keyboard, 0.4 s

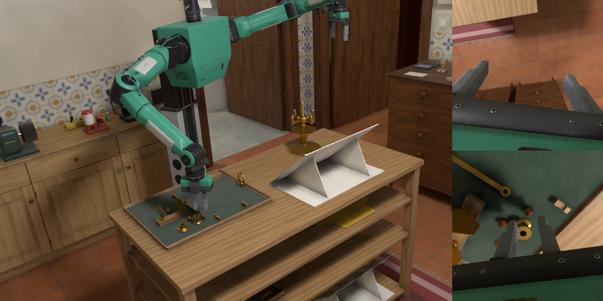R -181 838 1433, 1 100 0, 99 -1 -17, 30. L 521 418 2247, 0 100 1, -28 -1 96, 110. Base. Camera 902, -4 40 92, 99 10 0

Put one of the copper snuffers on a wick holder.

R> d3 r1 w1
